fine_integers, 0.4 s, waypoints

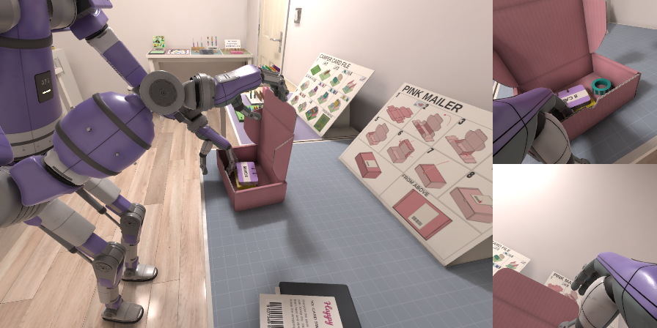R 597 -93 1043, 65 37 -66, 65 18 74, 51, tips 15 14 124, 21 79 125, 4 80 126, -13 80 121. L 468 -24 807, -5 -34 -94, -99 -11 9, 53, tips 15 -13 124, 21 -81 126, 4 -81 125, -12 -83 122. Base. Camera 551 -580 1214, 1 83 -56, 100 1 3
59693,-9267,104337,14846,21197,10535,5053,1513,1406,12429,2073,7922,12536,418,7996,12552,-1255,7962,12114,46848,-2435,80686,21237,-18761,2770,5328,1462,-1295,12436,2131,-8098,12563,365,-8148,12503,-1243,-8294,12202,0,0,0

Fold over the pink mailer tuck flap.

64062,-7306,104358,14643,21146,10558,5105,1520,1402,12430,2075,7900,12535,425,7950,12547,-1252,7979,12117,46613,-2440,79437,20997,-18548,2505,5344,1470,-1350,12437,2078,-8015,12512,361,-8137,12499,-1543,-9394,12302,-6,-1,-2
